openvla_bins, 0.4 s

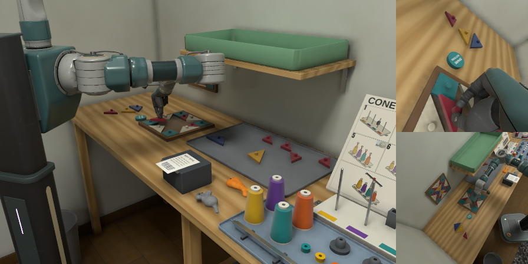R -170 -78 1480, 4 92 39, -50 -33 81, 2, tips 15 34 124, 16 57 125, 7 45 63, -10 42 56, -22 41 51. Base. Camera 558, -3 -92 -39

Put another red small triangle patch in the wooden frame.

126 128 130 128 128 128 0 128 128 128 128 128 128 128 128 128 128 128 128 128 128 128 128 128 128
